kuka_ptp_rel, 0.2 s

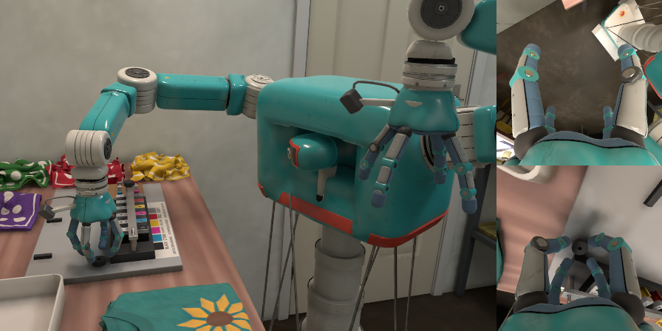R joints 90 46 -90 80 -82 74 5, 541 -194 51, 1 1 -100, -69 -72 -1, 39, tips 0 -26 123, 26 0 123, 0 26 123, -26 0 123. L joints 100 94 -61 124 -57 104 -32, 317 333 301, 1 1 -100, 0 -100 -1, 126, tips 0 73 123, 73 0 123, 0 -73 123, -73 0 123. Torso joints 379. Base. Camera 817 598 488, -62 -73 -30, -77 64 3

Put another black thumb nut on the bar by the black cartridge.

R: PTP_REL {A1 -0.63, A2 -0.32, A3 -0.19, A4 -0.43, A5 -0.40, A6 -0.56, A7 -0.20}
R: GRIP(38.5)
